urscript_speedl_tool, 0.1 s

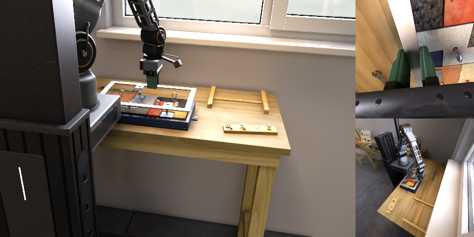R -79 410 1221, 0 100 0, -17 0 -99, 19. Base. Camera 497, 2 41 91, 100 -4 0

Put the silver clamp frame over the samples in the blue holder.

speedl(in_tool([-0.010, 0.004, 0.018, -0.10, -0.02, 0.00]), a=5)
rq_move(254)
set_base([0.000, 0.000, 0.00])
